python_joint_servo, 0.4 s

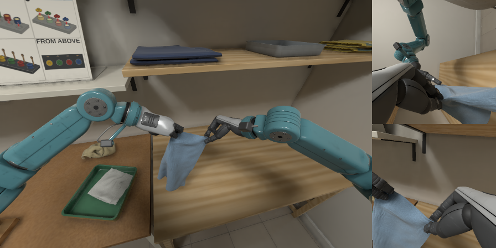R joints 42 61 -30 137 57 -63 74, 443 -159 317, 8 60 -80, 100 -2 9, 0, tips 15 40 125, 16 53 126, 6 45 63. L joints 75 27 -57 107 93 -60 -61, 453 -43 351, 44 -44 -79, 52 83 -17, 0, tips 12 -41 125, 21 -50 126, 4 -50 125. Torso joints 326. Base. Head -12 38. Camera 146 -18 635, 77 -16 -62, -21 -98 0
right.servo_j([0.730, 1.067, -0.526, 2.387, 0.986, -1.098, 1.289])
right.gripper.move(0.000)
right.move_thumb(0.015, 0.040, 0.125)
right.move_index(0.016, 0.053, 0.126)
right.move_middle(0.006, 0.045, 0.063)
left.servo_j([1.311, 0.465, -1.001, 1.860, 1.620, -1.050, -1.068])
left.gripper.move(0.000)
left.move_thumb(0.012, -0.041, 0.125)
left.move_index(0.021, -0.050, 0.126)
left.move_middle(0.004, -0.050, 0.125)
torso.move(0.326)
base.move(0.000, 0.000, 0.000)
head.move(-0.209, 0.664)

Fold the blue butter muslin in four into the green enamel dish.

right.servo_j([0.863, 1.022, -0.579, 2.410, 0.929, -1.262, 1.241])
right.move_thumb(0.019, 0.073, 0.109)
right.move_index(0.023, 0.021, 0.109)
left.servo_j([1.255, 0.481, -0.994, 1.868, 1.589, -0.994, -1.236])
left.move_thumb(0.019, -0.073, 0.109)
left.move_index(0.019, -0.029, 0.115)
left.move_middle(0.005, -0.040, 0.119)
head.move(-0.212, 0.664)
